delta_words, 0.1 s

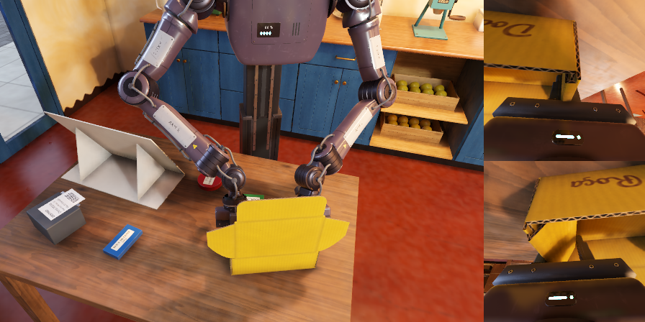R -10 804 586, 5 86 -50, 100 0 9, 45. L 207 818 608, 5 88 -47, 99 0 10, 9. Base. Camera 844, 0 63 77, 100 -1 0

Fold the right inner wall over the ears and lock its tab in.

R left 10 down 5 near 2 tipaway 0 close 40 L right 1 down 9 near 1 tipnear 2 close 2 B500500500
